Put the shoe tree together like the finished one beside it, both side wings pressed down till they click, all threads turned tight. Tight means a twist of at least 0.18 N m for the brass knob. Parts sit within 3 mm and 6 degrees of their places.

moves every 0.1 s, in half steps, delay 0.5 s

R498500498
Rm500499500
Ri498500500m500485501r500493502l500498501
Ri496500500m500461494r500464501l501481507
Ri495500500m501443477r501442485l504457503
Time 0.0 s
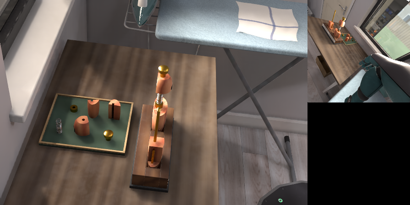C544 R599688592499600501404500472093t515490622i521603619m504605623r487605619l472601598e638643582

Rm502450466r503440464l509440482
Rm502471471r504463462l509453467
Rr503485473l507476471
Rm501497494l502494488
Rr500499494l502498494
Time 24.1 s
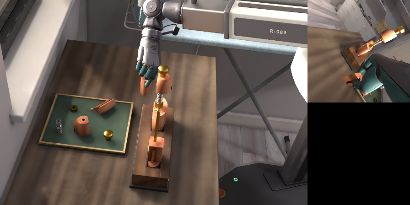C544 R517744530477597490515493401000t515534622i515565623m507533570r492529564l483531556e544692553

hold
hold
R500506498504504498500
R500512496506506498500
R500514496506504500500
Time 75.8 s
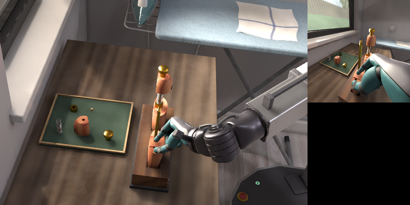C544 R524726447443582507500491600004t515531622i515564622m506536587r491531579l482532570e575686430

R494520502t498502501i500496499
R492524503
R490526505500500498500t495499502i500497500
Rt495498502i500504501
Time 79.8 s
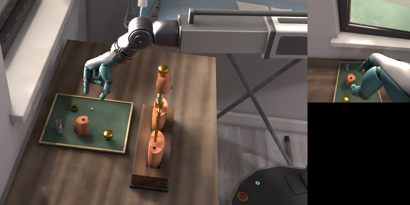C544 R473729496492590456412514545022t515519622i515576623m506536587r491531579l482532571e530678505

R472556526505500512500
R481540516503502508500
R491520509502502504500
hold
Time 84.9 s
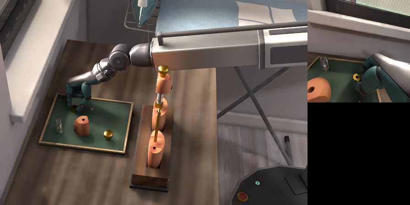C544 R459756510482589459409500540002t516531622i515564622m507532576r492528569l484529559e519708520

R568418442500486494500t500506498i500493499
R572418442500486494500t500508498i500492499m500501500l500500501
R574422440500486494500t501509497i501492498m500500498r500500497l501500499
R576424440500486494500t501510497i501491498m500500497l501500498
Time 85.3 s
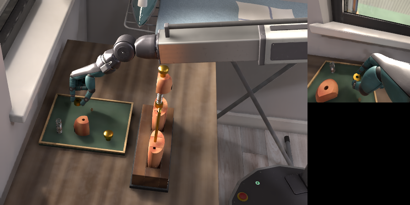C544 R467741504486590459406501535003t515531622i516565623m507532574r492529568l483531560e525696517

R577424438500484494500t501511496i502490498m500499496r500500496l501500498
R577426438500486496500l500500498
R579430438498488500500r499500497
R583434439498488502500i501489498m500500498
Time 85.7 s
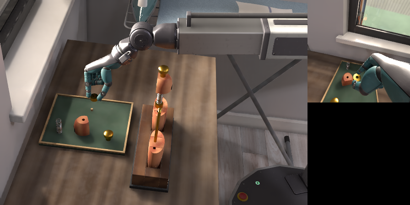C544 R483724491493590458404505526003t515531622i515564622m507533574r492529567l483531560e537680508

R586440441498490504500
R586444445496492504500
R578450452494494504500
R565460463494494504500
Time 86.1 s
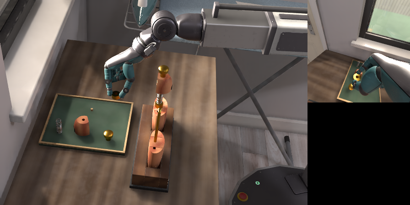C544 R498710480497591458402506519002t516532622i516565623m507532571r492529565l483531557e552666499

R548472472496496504500
R533482481496498504500
R515490489t501510498i501493499r500500498
Rt501506498i501496499m500500501r500501499l501500501
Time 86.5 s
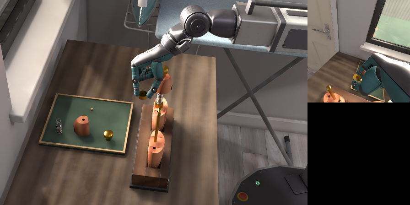C544 R515699468496590456401502513002t515531622i516563622m507533570r492529564l483531557e570658492

R498500500500498498500t500505499i500497500m500500504r500501501l501500503
Rm500501506r500501503l501500505
Rm500501505r499500503
Rm500501504l501500504
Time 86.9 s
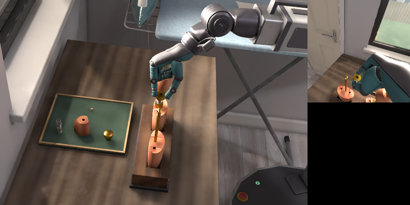C544 R523694463494589454401499512002t515531622i516563622m507533570r492529564l483531557e579655490

hold
Rt501506498r500501500
hold
hold
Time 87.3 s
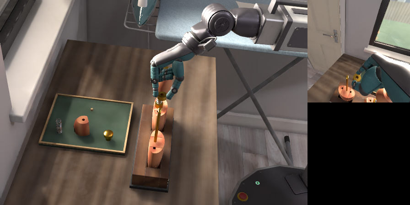C544 R523694463495589454401500511004t515530623i515564622m507533576r492529568l483531561e578655490

R497500490502502500500
R494500480
R494500472504502500500
R494500470
R496500474504500500500
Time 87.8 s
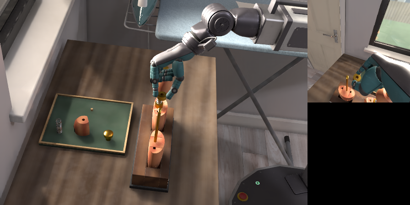C544 R523694463495589454401500511003t516530622i515564622m507534577r492530570l483531562e578655490

R496502480504500500500
R497508488
R498512494
R498514498
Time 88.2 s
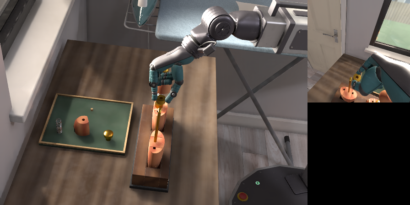C544 R522694458494590456401500512003t516530622i515564622m507534577r492530570l483531562e577655484

R498514500
R498510500
hold
hold
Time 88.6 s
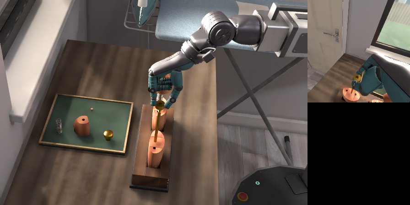C544 R522696455494591458401499512003t516530622i515564622m507534577r492530570l483531562e577655481

R498500502
hold
hold
R498514500
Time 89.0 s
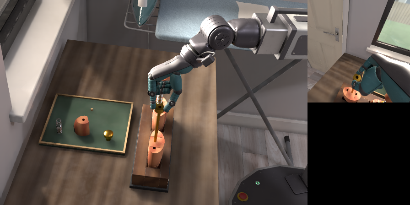C544 R522697455494591458401499512003t516530622i515564622m507534577r492530570l483531562e577657481

R498528500
R498542502
R498550502
R498560502
R498564502
R498566504
R498564504t500507498i501495499
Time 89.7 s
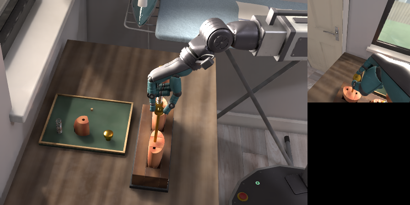C544 R522701455494591458401499512003t516530622i515564622m507534577r492530570l483531562e577661481

R498556502t500508498i501493499m500499498r500500497l501500499
R498546502t500509498i501492499m500499497r500499496l501500498
R498536502t500509497i501491498m500499496l501500497
R498526502t500506498i501494499m500500497r500500496
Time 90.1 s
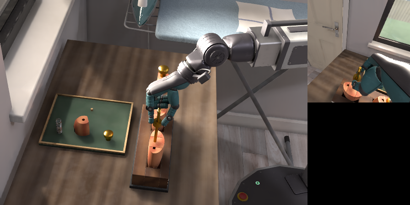C544 R522716455494590458401500512003t516530622i515564622m507534577r492530570l483531562e577672482

Rt500505499i500497500m500501500r499500498l500500501
Rm500500502r499500501l500500503
R498500500i501496499m500500503
Rm500500503r500500501l501501503
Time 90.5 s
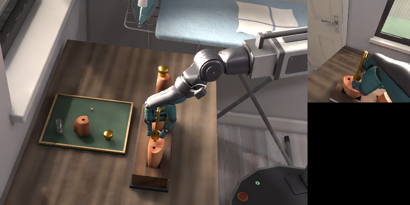C544 R522726456494590458401499512003t516531622i515564622m507533574r492529567l483531560e577680482

Rt500504499i500497500m500500501
Rt500501500i500499500m500500499l501500500
Rt500499500i499500500m500500498l500499499
hold
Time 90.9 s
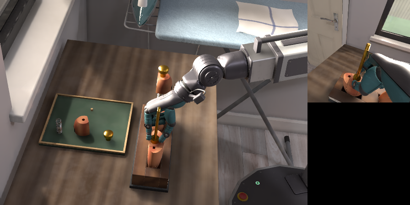C544 R522728456494591458401499512003t516531623i515565623m507533575r492529568l482530560e577682482

Rt500499500i500501500
Rt500499500
R500498500t500496500i500503500
R500482500t500492499i500506500m500501503r500500502l500500502
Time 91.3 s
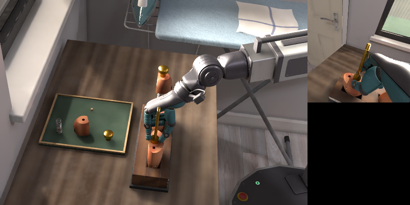C544 R522728456494591458401499512004t516530623i515566623m507533576r492529569l483531561e577682482

R498460500t500492499i500508500m500500506r500501506
R498436500i500505500m499501506r499501506l500502507
R498414498t500498500m499501506r499502506l500502507
R498394498m500501504l500502507
R500384498m500501503r500501502l500501502
R504392498m500501503r500500501l500501502
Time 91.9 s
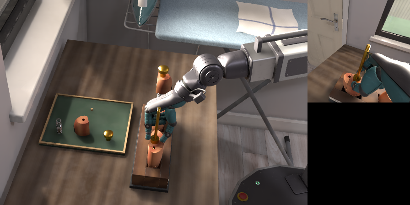C544 R522725455494591458401499512013t516524622i515570623m507534577r492529570l482530561e577678482

R508408497m500501503
R508432497m500501502
R508452499l500500501
R504476500
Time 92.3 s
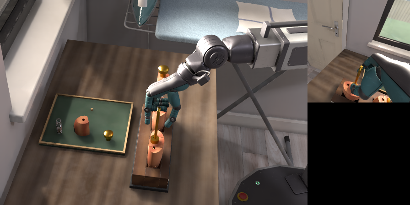C544 R522703455494591458401499512018t515521622i515573623m507535584r491531577l482532569e577661481

Rl500500501
hold
hold
hold
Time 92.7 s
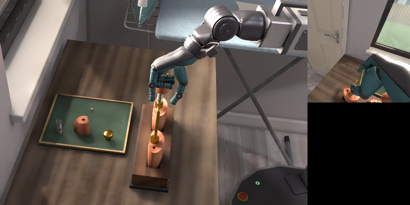C544 R524688455494591458401499512019t515521622i515574623m507536587r491531578l482532569e579648481

hold
hold
R496500502
hold
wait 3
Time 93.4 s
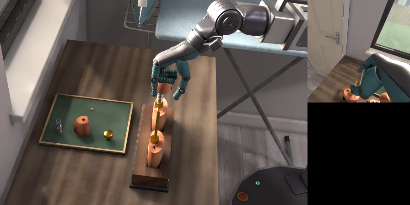C544 R524686455494591458401499512019t515521622i515574623m507536587r491531578l482532570e579648481

B500503498
B500507495
B500510492
B500513489
B500516486
B500519483
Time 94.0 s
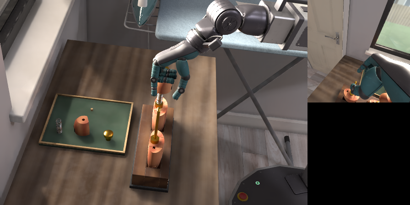C544 R524686455494590458401499512019t515521622i515574623m507536587r491531578l482532570e579648481

B500522481
B501526478
B501529475
B501532473
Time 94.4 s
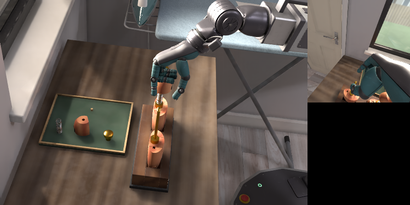C544 R524686455493590458401499515019t515521622i515574623m507536587r491531578l482532570e579648479

B501535471
B501538468
B501541465
B501544463
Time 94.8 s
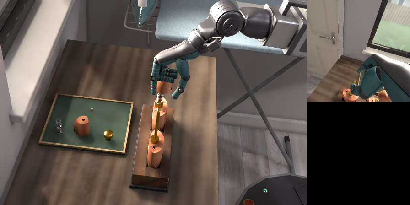C544 R524686456490590459402499522019t515521622i515574623m507536587r491531578l482532570e580648476

B502546461
B502549459
B502551457
B502553455
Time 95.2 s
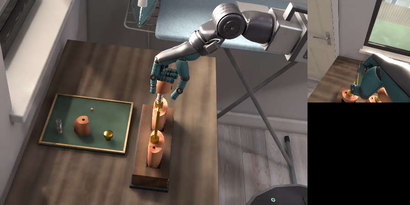C544 R523686456486590460405499531019t515521622i515574623m507536587r491531578l482532570e582648472

B503556453
B503558451
R498502498 B503560449
B503562447
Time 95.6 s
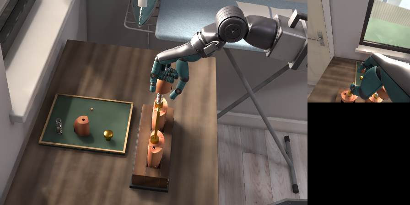C544 R523686457482590462409499542019t515521622i515574623m507536587r491531578l482532570e583648465

B503563446
B503565445
B504566444
B504568443
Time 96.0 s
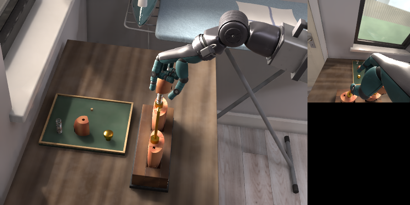C544 R523686458476590465417499556019t515521622i515574623m507536587r491531578l482532570e583648457

B504570441
B504570441
B504571439
B504571439
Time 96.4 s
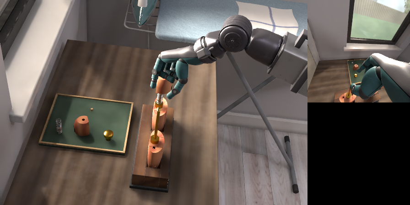C544 R523686459471590469426499567019t515521622i515574623m507536587r491531578l482532570e582648449

B504572439
B504574438
B504573438
B505573438
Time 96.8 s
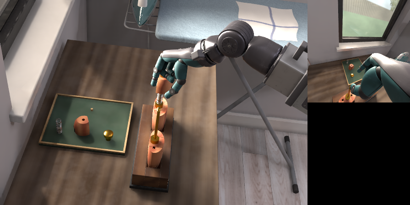C544 R522686460465591475441499581019t515521622i515574623m507536587r491531578l482532570e579648440

B505573438
B504574437
B504574437
B504573439
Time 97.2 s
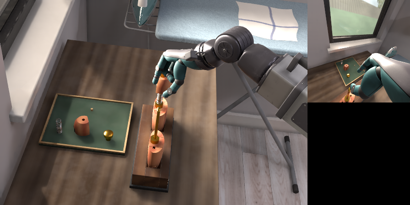C544 R523686461462591481455499589019t515521622i515574623m507536587r491531578l482532570e575648431

B504572440
B504571440
B504570440
B504569441
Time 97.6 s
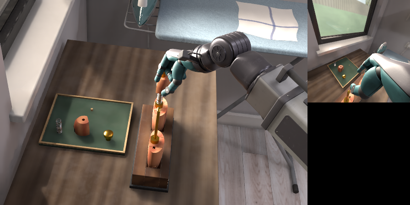C544 R523686462459590489472499596019t515521622i515574623m507536587r491531578l482532570e569648423

B504567443
B504567443
B504566444
B503563446
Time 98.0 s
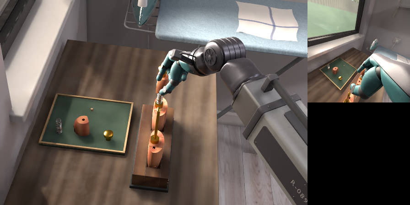C544 R523686464458590496489499599019t515521622i515574623m507536587r491531578l482532570e561648417

B503562447
B503560449
B503558452
B502556453
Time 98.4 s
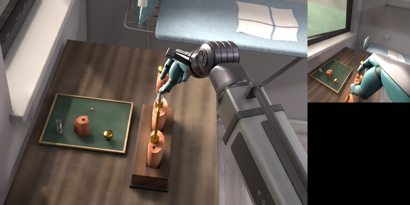C544 R524686465458591503506499600019t515521622i515574623m507536587r491531578l482532570e554648412

B502554454
B502551456
B502549459
B502547461
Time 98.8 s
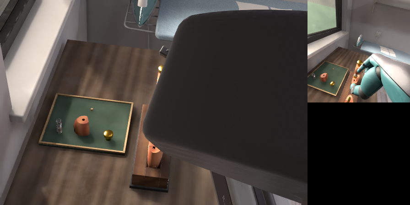C544 R525686466459591510523499597019t515521622i515574623m507536587r491531578l482532570e546648409

B502544463
B502541465
B501538467
B501535470
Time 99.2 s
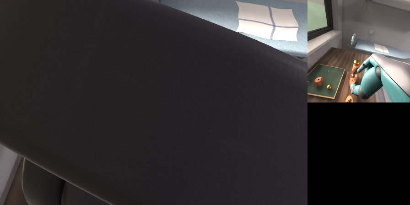C544 R525686466460591515535499594019t515521622i515574623m507536587r491531578l482532570e539648407

B501532473
B501529475
B501526478
B500523481
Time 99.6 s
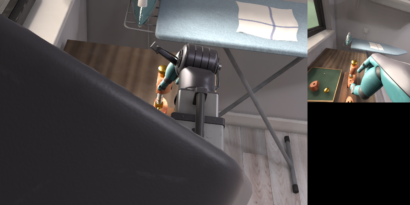C544 R526686467462591519543499590019t515521622i515574623m507536587r491531578l482532570e534648407

B500520483
B500517486
B500513489
B500510492
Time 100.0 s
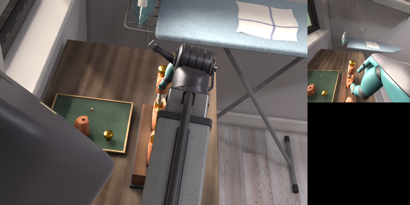C544 R527686467463591522550499587019t515521622i515574623m507536587r491531578l482532570e530648406

B500507494
hold
hold
hold
